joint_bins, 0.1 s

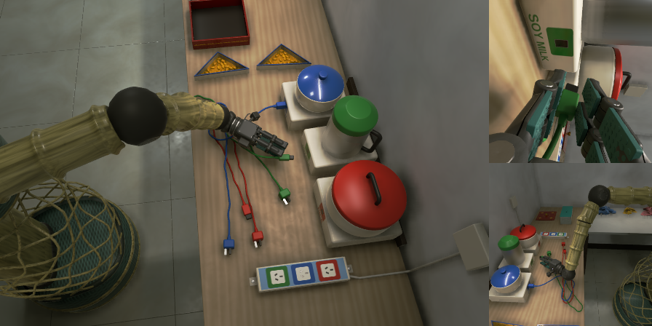R joints 100 -4 25 77 -128 -86 -110, 948 -136 80, 69 -71 -14, -6 -25 97, 23. Torso joints 696. Camera 661 -609 1092, 14 41 -90, 95 -32 1

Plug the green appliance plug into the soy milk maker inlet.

126 125 122 127 122 134 122 0 128
